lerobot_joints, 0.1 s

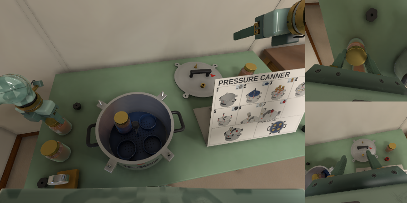R joints 70 66 -47 127 89 -91 -112, 513 -272 392, 71 18 -69, 24 -97 0, 60. L joints 61 73 -81 105 97 -81 -128, 394 407 90, 0 0 -100, -8 -100 0, 55. Torso joints 354. Base. Head 0 56. Camera 131 0 618, 56 0 -83, 0 -100 0
{"right_j1.pos": 70.2, "right_j2.pos": 66.3, "right_j3.pos": -46.7, "right_j4.pos": 126.9, "right_j5.pos": 89.1, "right_j6.pos": -90.5, "right_j7.pos": -112.1, "right_grip.pos": 55, "left_j1.pos": 61.1, "left_j2.pos": 73.3, "left_j3.pos": -81.2, "left_j4.pos": 104.9, "left_j5.pos": 96.6, "left_j6.pos": -81.3, "left_j7.pos": -127.5, "left_grip.pos": 50, "t1.pos": 353.7, "forward.pos": 0.0, "left.pos": 0.0, "turn_left.pos": 0.0, "pan.pos": 0.0, "tilt.pos": 56.1}

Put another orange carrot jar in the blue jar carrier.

{"right_j1.pos": 70.1, "right_j2.pos": 66.4, "right_j3.pos": -46.6, "right_j4.pos": 127.0, "right_j5.pos": 89.1, "right_j6.pos": -90.4, "right_j7.pos": -112.1, "right_grip.pos": 55, "left_j1.pos": 62.4, "left_j2.pos": 74.5, "left_j3.pos": -80.6, "left_j4.pos": 106.9, "left_j5.pos": 98.3, "left_j6.pos": -83.5, "left_j7.pos": -126.3, "left_grip.pos": 41, "t1.pos": 353.7, "forward.pos": 0.1, "left.pos": 0.0, "turn_left.pos": 0.0, "pan.pos": 0.0, "tilt.pos": 56.1}
